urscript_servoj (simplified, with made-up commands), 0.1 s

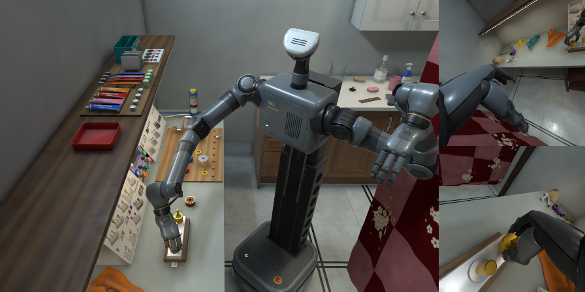R joints 52 30 -52 61 84 -54 -44, 669 -91 85, -1 0 -100, 38 92 0, 38, tips 17 21 123, 26 75 125, 6 76 124, -13 40 64. L joints -24 67 89 135 107 -114 23, 266 441 545, 0 0 -100, -100 0 0, 96, tips 17 13 122, 29 -106 123, 6 -107 125, -18 -107 121. Torso joints 776. Base. Camera 1125 593 1158, -58 -56 -60, -69 72 0
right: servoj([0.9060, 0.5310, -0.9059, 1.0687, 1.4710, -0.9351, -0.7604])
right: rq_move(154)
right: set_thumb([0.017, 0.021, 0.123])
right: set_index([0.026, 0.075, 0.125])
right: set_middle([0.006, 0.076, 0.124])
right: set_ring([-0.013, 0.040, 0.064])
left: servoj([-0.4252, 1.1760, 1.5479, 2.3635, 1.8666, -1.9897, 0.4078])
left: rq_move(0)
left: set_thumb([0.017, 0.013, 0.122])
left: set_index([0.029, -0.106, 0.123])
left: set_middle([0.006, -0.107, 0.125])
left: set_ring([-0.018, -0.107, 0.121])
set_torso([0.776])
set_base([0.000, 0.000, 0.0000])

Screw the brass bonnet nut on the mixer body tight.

right: servoj([0.8107, 0.5923, -0.9449, 1.2742, 1.1167, -0.7954, -0.1655])
right: rq_move(194)
right: set_thumb([0.018, 0.035, 0.120])
right: set_index([0.025, 0.069, 0.124])
right: set_middle([0.006, 0.067, 0.122])
right: set_ring([-0.013, 0.040, 0.061])
left: servoj([-0.4254, 1.1772, 1.5472, 2.3635, 1.8665, -1.9891, 0.4087])
set_base([0.000, 0.000, -0.0005])
